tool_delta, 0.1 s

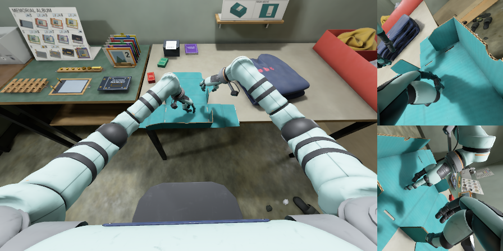R 104 453 492, 3 93 38, -99 -2 14, 32, tips 13 17 104, 18 61 105, 3 62 105. L -20 538 415, -22 97 -9, -91 -23 -35, 0, tips 27 -65 79, 23 -90 102, 4 -34 54. Base. Head -1 52. Camera 1360, 0 85 52, 100 0 0

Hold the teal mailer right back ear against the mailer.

R485501523497496488501t500499500i500500500m500499500 L500499512497500500500i501497500m500500500 B500500500
